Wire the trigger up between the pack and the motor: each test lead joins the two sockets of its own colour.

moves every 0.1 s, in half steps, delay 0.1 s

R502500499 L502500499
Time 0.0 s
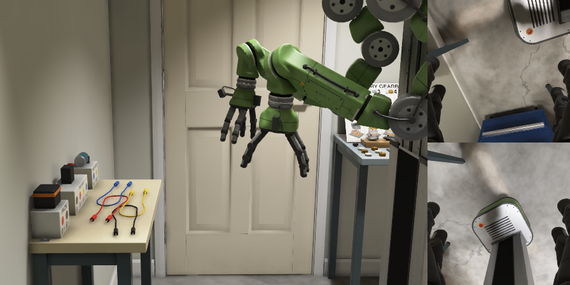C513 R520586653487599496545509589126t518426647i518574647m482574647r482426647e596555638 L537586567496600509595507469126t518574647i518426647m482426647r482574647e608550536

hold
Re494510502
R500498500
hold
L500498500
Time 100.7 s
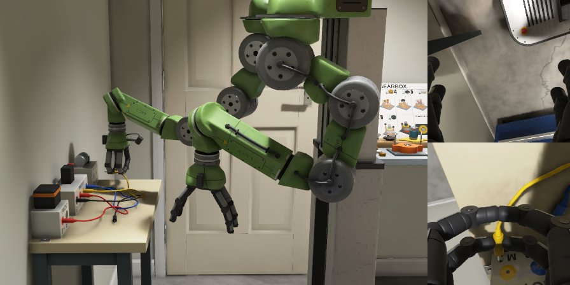C513 R418629694500600499482499402000t519496630i518504631m482511630r482488631e486582661 L494619559496600509594507468126t518574647i518426647m482426647r482574647e565583530

Rt499509492i500482486m500482489r500519488
Rt500505494i500488491m500488493r500513492
Rt500501497i500495495m500494496r500507496
R502498499t500499499i500500498m500498498r500503498
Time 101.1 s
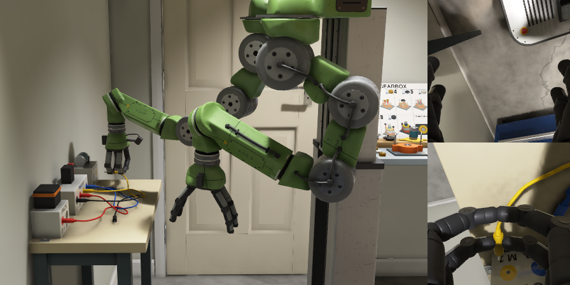C513 R418629694500600500482500402000t518494629i518504630m482511630r482488631e486582661 L494619559496600509594507468126t518574647i518426647m482426647r482574647e565583530

R499498498500492500500t500499500i500500499m500498499
R499498496500482500500i500500499
R495498497501476502500i500499499
R488500501501476502500
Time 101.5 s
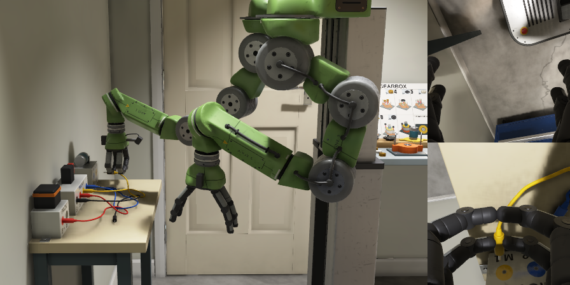C513 R418629694500600500491500400000t518492629i518506630m482511630r482489630e486582661 L494619559496600509594507468126t518574647i518426647m482426647r482574647e565583530

R482500503500484500500t500504497i500493495m500491495r500508495
R478498502500492500500t500513490i500481484m500479485r500521485
R479498500t500516488i500477480m500474480r500525481
R483496499t500511492i500483487m500479486r500521486
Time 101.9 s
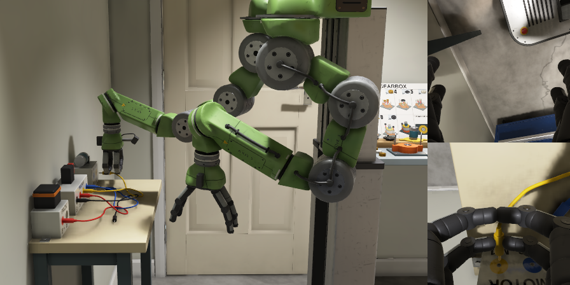C513 R413629694500600500501500400000t518494628i518504628m482511630r482489630e483580662 L494619559496600509594507468126t518574647i518426647m482426647r482574647e565583530

R487496498t500506496i500489493m500484491r500516491
R487498500t500502499i500495497m500490495r500510495
R489498499t500497501i500501501m500497498r500504498
Rt500497501i500503501m500498498r500503498
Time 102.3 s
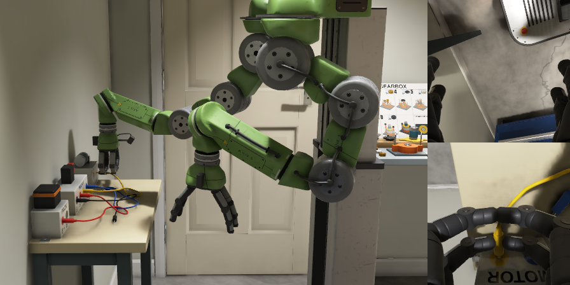C513 R411629695500600500501500400000t518493628i518504628m482511630r482488631e480577663 L494619559496600509594507468126t518574647i518426647m482426647r482574647e565583530

hold
Rt500503498i500495497m500491496r500509495
Rt500513491i500481486m500479486r500521485
Rt500520484i500473474m500469474r500531473
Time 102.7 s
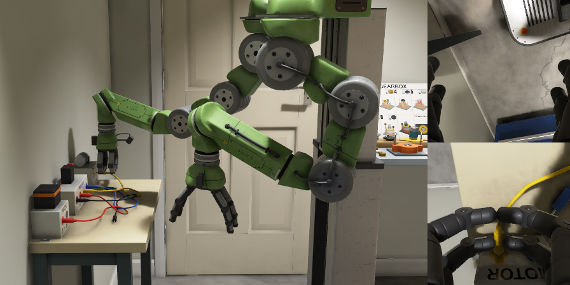C513 R410629695500600500501500400000t518492628i518504628m482511630r482488631e479577663 L494619559496600509594507468126t518574647i518426647m482426647r482574647e565583530

R499498498t500518485m500469473r500531472
R489498497t500514489i500479481m500473479r500528478
R474496497t500510492i500484486m500478484r500523483
R466496498t500506495i500489491m500483489r500518488
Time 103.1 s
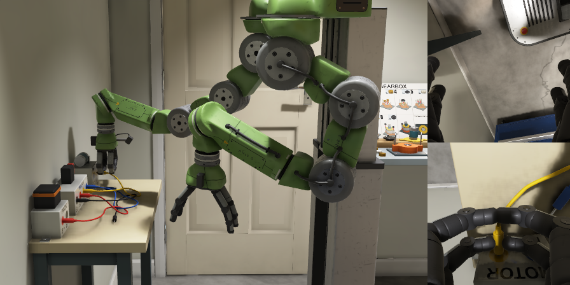C513 R409629694500600500501500400000t518494627i518504627m482511630r482488630e478576663 L494619559496600509594507468126t518574647i518426647m482426647r482574647e565583530

R464496498t500502498i500495496m500488493r500513493
R472494498t500498501i500501500m500495497r500506497
R483494499t500501501i500498500m500494497r500507497
R498494499t500511494i500484490m500481487r500520487
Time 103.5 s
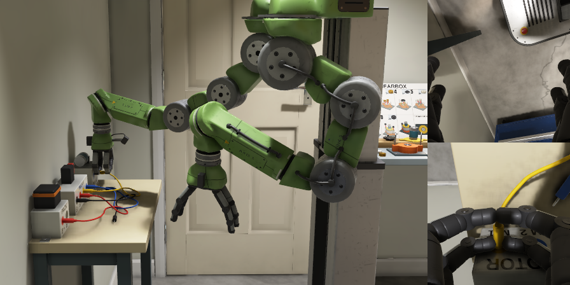C513 R405630695500600500502500400000t518492628i518505627m482511630r482489630e475572664 L494619559496600509594507468126t518574647i518426647m482426647r482574647e565583530

R512494499t500520485i500474477m500470475r500530475
R518494499t500521483i500471473m500469471r500532470
R520494496t501521484
R515494495t501521484i500470473m500469472r500532471
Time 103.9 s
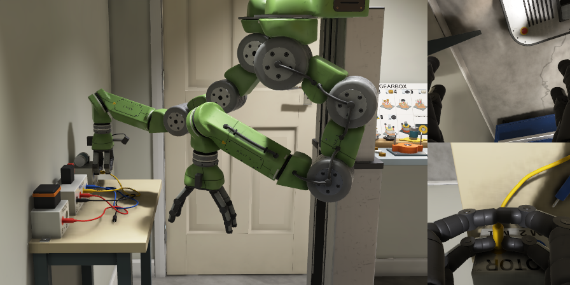C513 R406629694500600500502500400000t517494628i518504628m482510630r482488631e477575663 L493619559496600509595506468126t518574647i518426647m482426647r482574647e565583530

R508494498t501522484
R503494497i500469472
Rt500522483m500469471
Ri500468470r500532470
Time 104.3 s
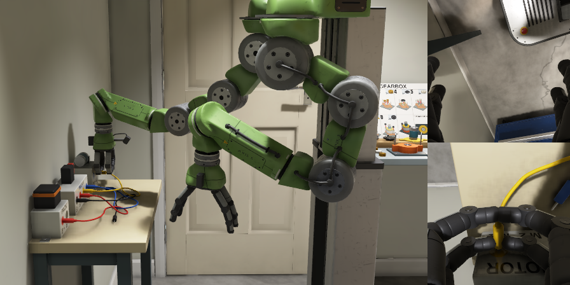C513 R407629694500600500501500400000t519495629i518505629m482510631r482489631e477575663 L494619559496600509594507468126t518574647i518426647m482426647r482574647e565583530

Ri500468470
Rt499522482
R499494498i500467470
R498494499t500522482
R493494498
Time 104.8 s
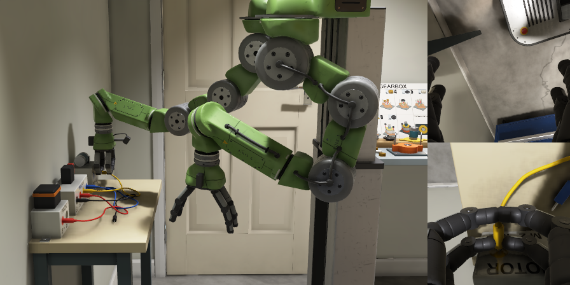C513 R407629695501600500501500400000t518495629i518504630m482510631r482489631e477575663 L494619559496600509594507468126t518574647i518426647m482426647r482574647e565583530

R489494499
R491494498i500467469
R493494498
hold
